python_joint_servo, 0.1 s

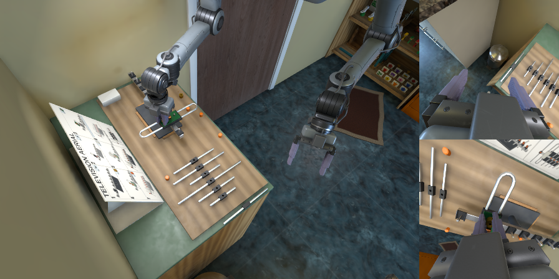R joints -2 0 -1 95 -2 -94 -5, 424 -235 141, 0 0 -100, 15 -99 0, 17. L joints -33 16 -6 124 11 -51 16, 372 298 207, 63 11 -76, 17 -98 0, 94. Torso joints 653. Base. Camera 881 197 967, -48 -24 -84, -50 87 4
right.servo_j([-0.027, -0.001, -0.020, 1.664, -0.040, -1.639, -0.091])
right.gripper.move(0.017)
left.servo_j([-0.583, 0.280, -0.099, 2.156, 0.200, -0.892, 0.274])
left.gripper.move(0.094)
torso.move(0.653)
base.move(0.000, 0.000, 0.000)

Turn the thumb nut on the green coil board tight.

right.servo_j([-0.025, 0.013, -0.058, 1.663, 0.160, -1.640, 0.193])
right.gripper.move(0.000)
